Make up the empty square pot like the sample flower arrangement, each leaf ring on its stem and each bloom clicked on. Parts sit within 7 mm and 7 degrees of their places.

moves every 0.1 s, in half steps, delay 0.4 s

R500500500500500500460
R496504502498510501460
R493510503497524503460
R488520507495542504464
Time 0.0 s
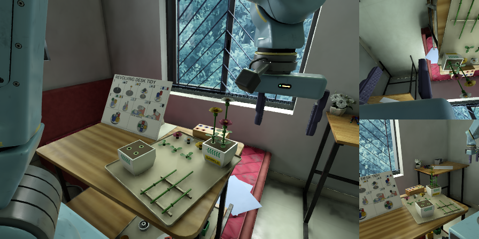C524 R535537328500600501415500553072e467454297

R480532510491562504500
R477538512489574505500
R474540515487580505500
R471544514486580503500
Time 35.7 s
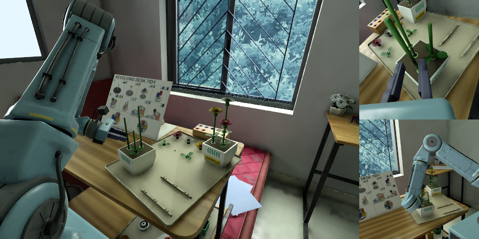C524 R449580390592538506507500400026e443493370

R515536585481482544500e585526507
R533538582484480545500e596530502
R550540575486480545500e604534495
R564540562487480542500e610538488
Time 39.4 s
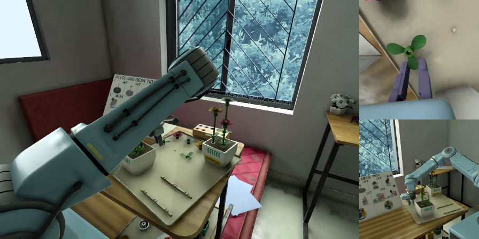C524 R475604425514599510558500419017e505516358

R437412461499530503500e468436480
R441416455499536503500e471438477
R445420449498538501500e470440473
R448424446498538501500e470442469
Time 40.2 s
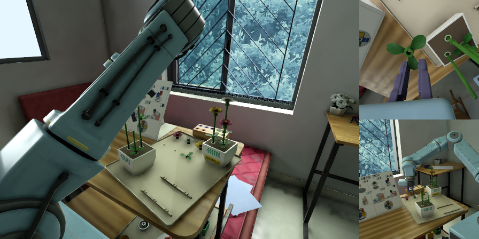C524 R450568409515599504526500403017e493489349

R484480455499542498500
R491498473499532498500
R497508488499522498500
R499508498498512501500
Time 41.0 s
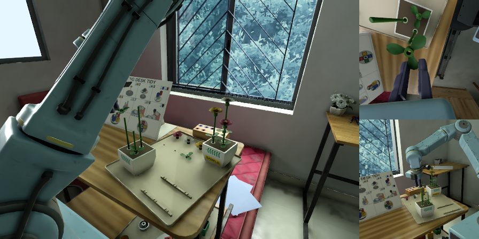C524 R441555391517599495475500403017e487477339

R510510504500508500500
R509516505500506500500
R503520503
R500524500
R502528499
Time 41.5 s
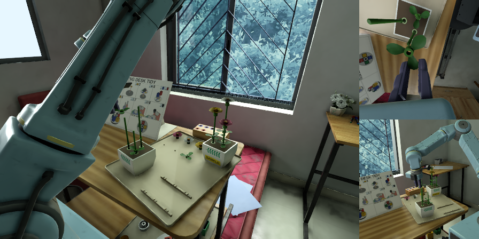C524 R442556391517598495473499404017e487478340

R504542498e515524520
R506556498e517532526
R504566498e514536529
R499570498
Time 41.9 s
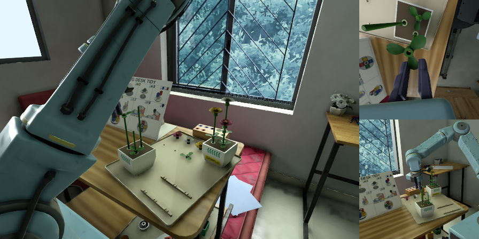C524 R443561392516598494471499404017e488480342

R499566498
R499556498
R499540498
R500526500
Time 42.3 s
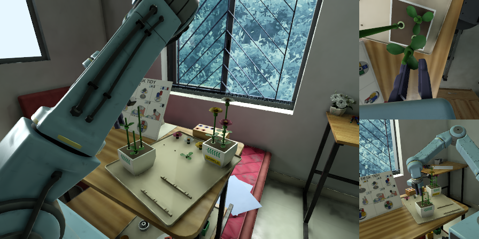C524 R444574391517598494471499404017e491488348

hold
R500502500
R500500500
hold
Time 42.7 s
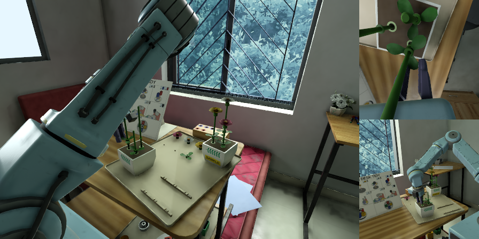C524 R444585391517598494471499404017e492493353

R500500500500500500509
hold
hold
hold
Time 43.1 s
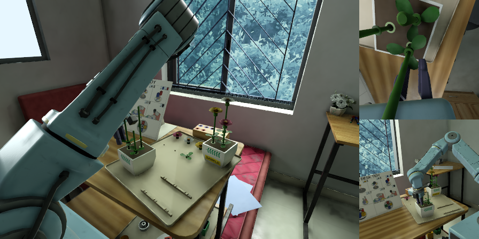C524 R444585391517598494471500404017e492493353

R500498500
R499486498
R497470497e501486487
R496450500e498476479
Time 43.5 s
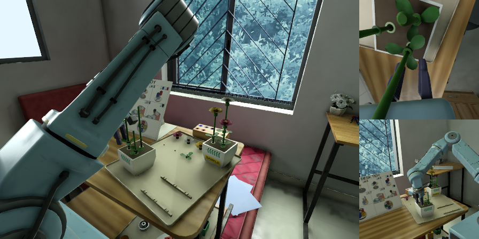C524 R444585391517598494471500404026e492493353

R497438510e490468476
R505434533499500498500e483472485
R513442559498498496500e478484500
R530468585498498494500e479506522
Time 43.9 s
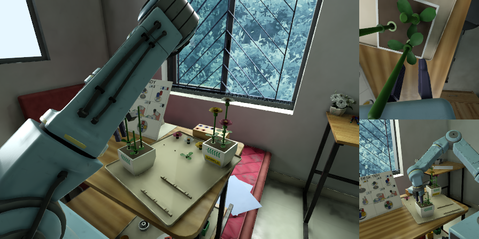C524 R443581391517598494471500404026e492491351

R548496597498498494500e485526536
R568524593500498494500e498542542
R582544579500496494500e511550537
R590560552500496494500e523550525
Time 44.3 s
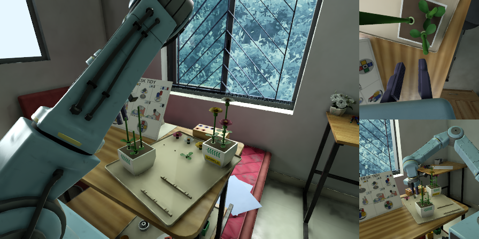C524 R446567403519598494472500404026e487486350

R597570527500498494500e535546512
R601574500500498494500e547540498
R602574480500498494500e554534485
R595568462500496494500e554524474
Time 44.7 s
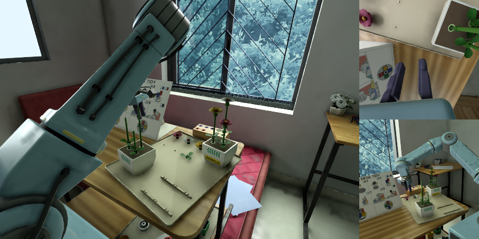C524 R463575420523597493474499403026e489496358

R588562451500496494500e554518467
R574554448e548514465
R558542451499500498500e539510469
R537530463e526508479
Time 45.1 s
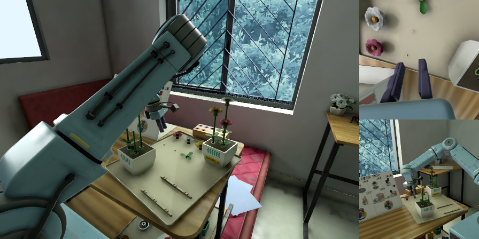C524 R484591417527596493475500403026e500504355

R523520476e516506487
R511512489
hold
R500500500
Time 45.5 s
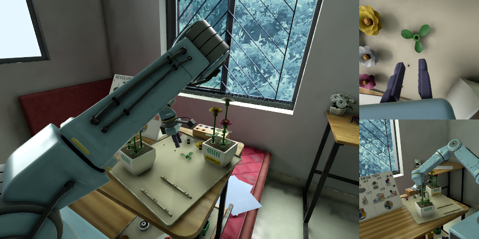C524 R497600408529595492476500403026e507506350

hold
R499502498
R498516496
R497530497
R497536499499502498500
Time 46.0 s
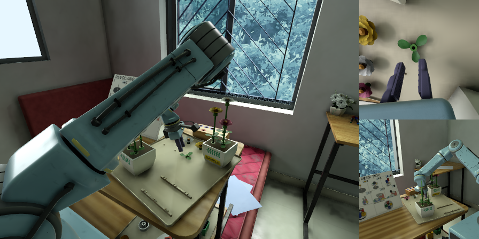C524 R499602405530595493476500403026e510507348

R500530500
R500520500
R500508500
R501502502
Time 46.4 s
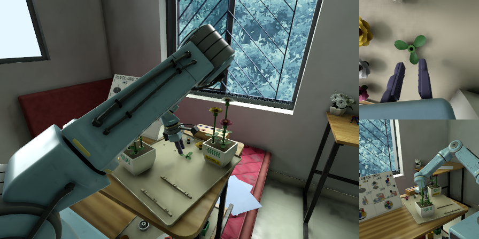C524 R499606405530595492476500403026e510510350

hold
R500500500
hold
R500500500500500500489
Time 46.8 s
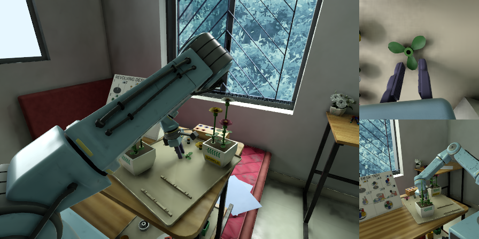C524 R499610405530595492475500403026e510512351

hold
R500500500
hold
R500498500
R500486500
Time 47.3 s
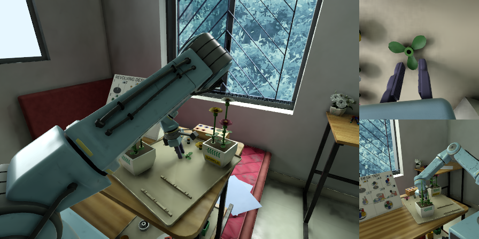C524 R499610405530595492475500403022e510512351

R498470501e500484489
R493450505501510502500e497474486
R489434509503520503500e490466487
R478420515504534505500e482460488
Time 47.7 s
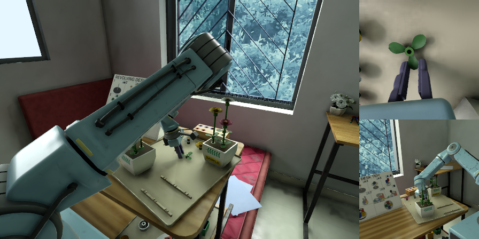C524 R499610405530595492475500403017e510512351

R470412516505544507500e477460492
R464410517505548507500e474460495
R459408517504550505500e471460497
R455408516502550504500e467462498
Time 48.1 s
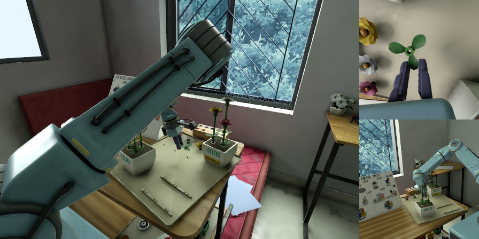C524 R497598406528596491465501406017e509506348

R453412512502550504500e466464501
R451416507500552504500e465466499
R448420504499552503500e465468499
R444424499496554502500
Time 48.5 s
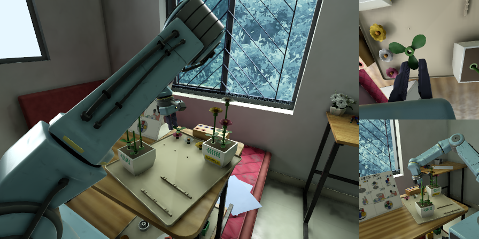C524 R488577410519597485433502425017e503497346

R441430494496556502500
R443442487494560500500
R445456481492562501500
R453470480491558499500e489488494
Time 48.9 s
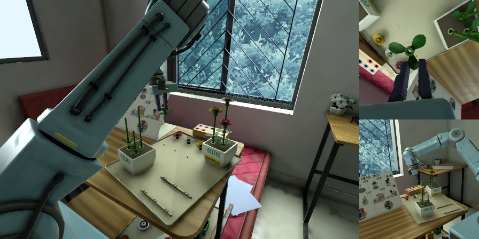C524 R477559411509597479410500457017e496489346

R462482481491548499500
R474496483493534499500
R482504488496520500500
R491506493
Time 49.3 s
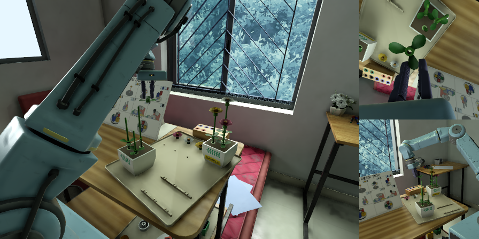C524 R463546407497596472400499507017e488482345

hold
R500500500500500500500
hold
R502500499
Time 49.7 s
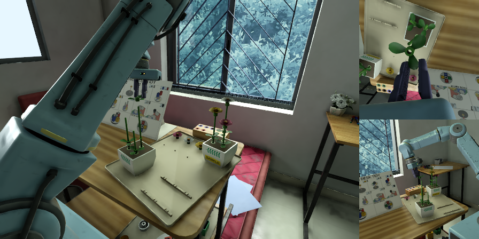C524 R459546405492595470403500524017e488481344

R505504491500506500500
R509510485500512500500
R509516490500510500500
R503522497
R500530500
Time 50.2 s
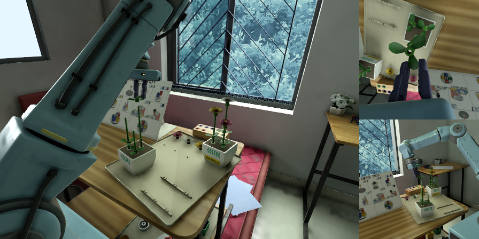C524 R459547404492595470403500526017e488481343

R499536498
R498550496e516522513
R496564495e521528515
R498574496e521534520
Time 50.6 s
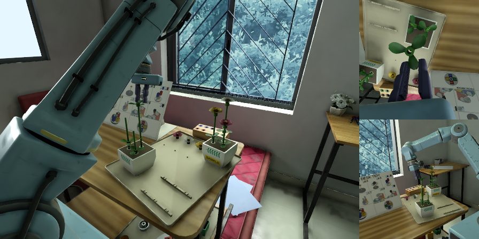C524 R460552402490595470405500530017e490482343

R499578498e518536523
R499574498e516536524
R498564501e513534521
R500548500
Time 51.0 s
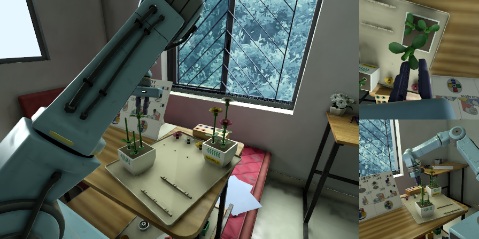C524 R460565402490595470405500530017e494488346

R500530500
R499512498
R500504500
hold
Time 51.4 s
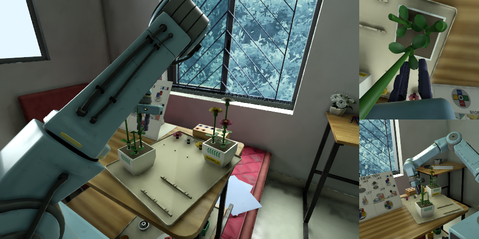C524 R460579402490595470405500530017e497495351

hold
R500500500500500500540
R500500500500500500540
R500500500500500500540
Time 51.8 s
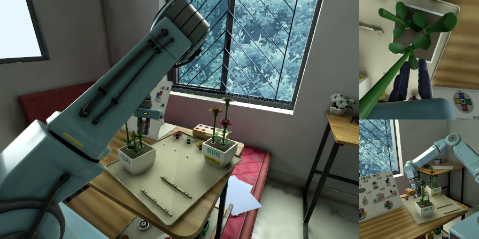C524 R460581402490595470405500530017e497496351

hold
hold
hold
R500498500
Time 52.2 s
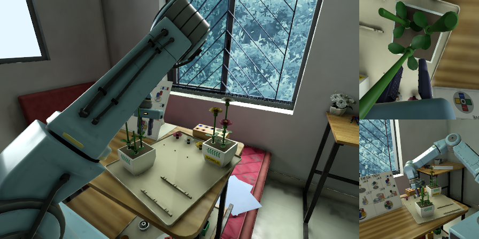C524 R460581402490595470405500530044e497496351

R499486503
R500472504500502500500
R507468506500514496500
R520472507502530488500
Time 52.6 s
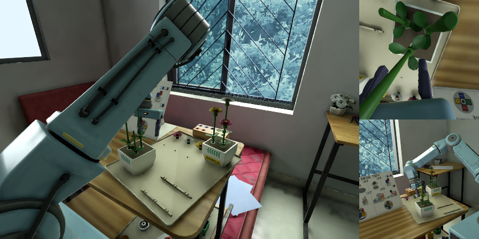C524 R460581402490595470405500530060e497496351

R534480510501552482500e497480482
R545490510502568480500e501484482
R551496514504576477500e500484485
R552500518504578477500
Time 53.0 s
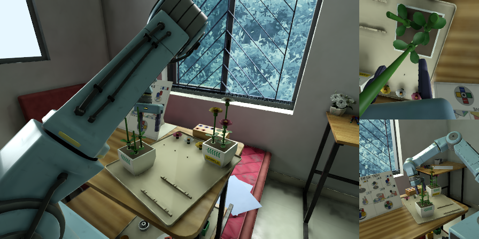C524 R461575403491595471407502537060e496493350

R557506522504580479500
R556512527505580481500
R553514530506578483500e502508506
R553518535507578484500e505514511
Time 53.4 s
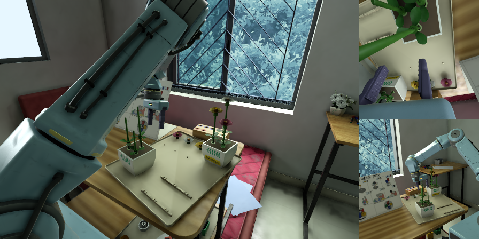C524 R472573406493597478446515583060e495488346

R550522538507576486500e502518516
R546524544507576486500e498522522
R543528547508578488500e498528527
R540530551509578490500
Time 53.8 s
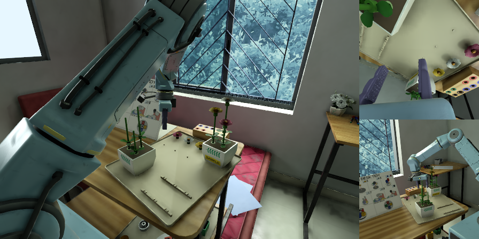C524 R484576413495599486504514599060e495490347

R535532555508576493500
R531536561508572493500
R528544569509562494500
R523550577507548497500
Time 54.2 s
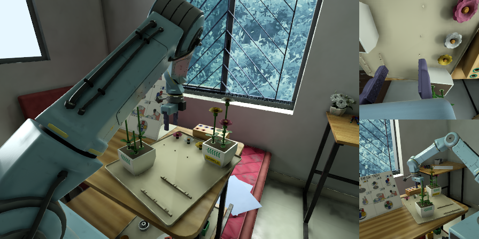C524 R493581422498600492554508584060e495494351

R515554580504528498500
R509552574
R503540555502500499500
R499528535
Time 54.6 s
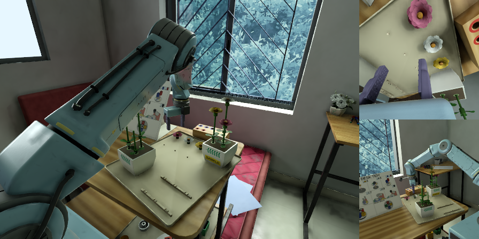C524 R500591438499600499590501544060e492508364

R498514516
R498506505
hold
hold
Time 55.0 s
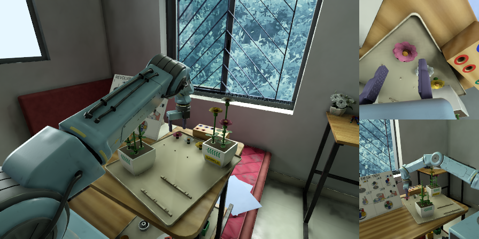C524 R501600450500600500592500540060e487525374

R498510496
R497520493e510504498
R498532494e511514500
R499538498e505520502
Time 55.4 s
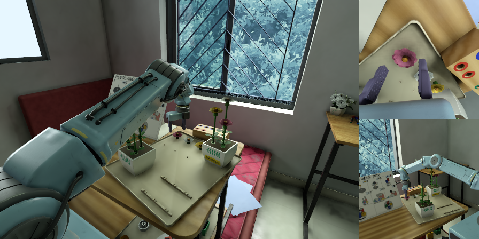C524 R501601451500600500592500540060e486526374

R496528500e502514504
R493512499e500502500
hold
hold
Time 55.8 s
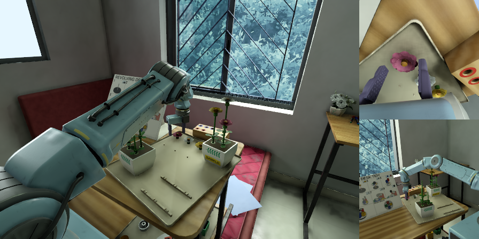C524 R501607450500600500592500540060e488529374

R497500499
R497500499
hold
R498502501500500500479
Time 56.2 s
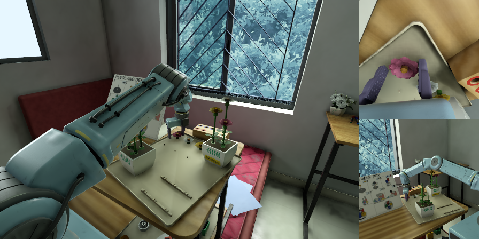C524 R500609450500600500592500540060e488529374

hold
hold
hold
hold
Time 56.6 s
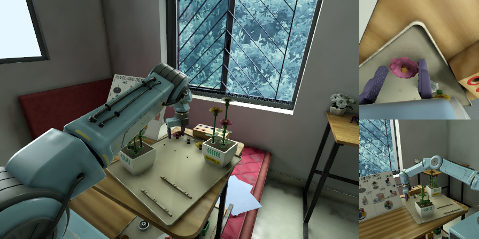C524 R500609450500600500592500540059e488529374

R500500500
R502496499
R503484501499500498496
R504466498
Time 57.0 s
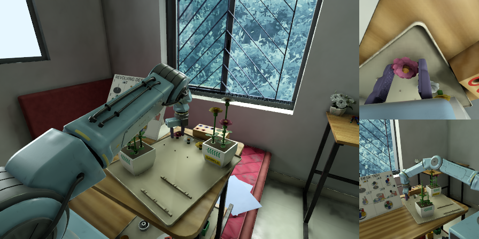C524 R499609450500600500592500540042e488529374

R501444480
R494430459
R487410441501500502500
R480398428e513382430
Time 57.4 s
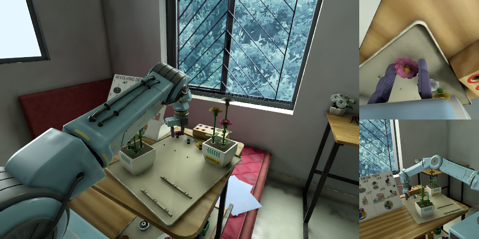C524 R500605450500600500592500540040e488527374

R475390422e505382422
R470390420e492388421
R466392421e480396420
R461392421e471404419
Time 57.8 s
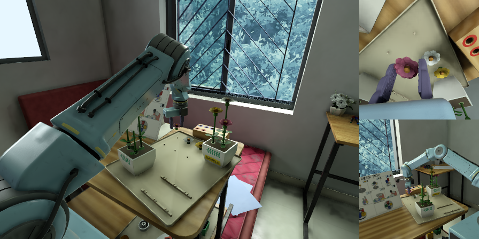C524 R497587438500600500592500540040e490504363

R457394420e464410416
R451398421499502503500e457418416
R444402419e449422413
R439414419
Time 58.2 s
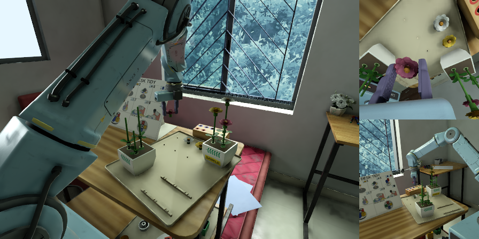C524 R490563420500600500591500540040e486481345

R435438420
R433466426
R440514442499500503500
R451556459
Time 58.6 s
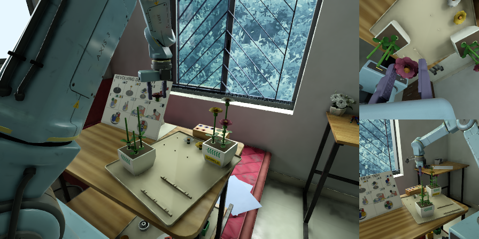C524 R478543402500600500592500540040e475464326

R469582476
R481584486e525516529
R491570495e527518530
R499548498
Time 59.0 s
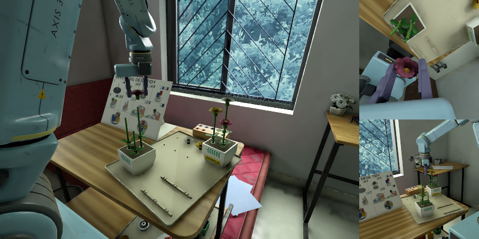C524 R465545389499600500592501540040e466457316

R499524498
hold
hold
hold
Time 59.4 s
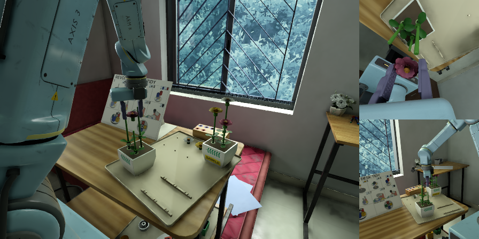C524 R463560387499600500592501540040e470460322

R498502501
R500506500
R501510502501498497500
R501512502
R500510500502500499500
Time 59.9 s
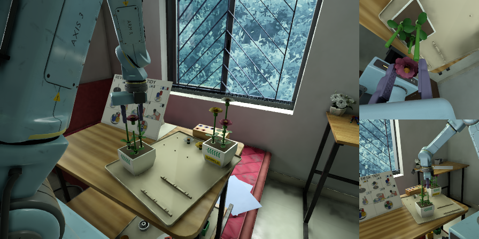C524 R463561387499600500592501540040e470461323

R502510499502500499500
R500510500
R499510503502500499500
R501510502
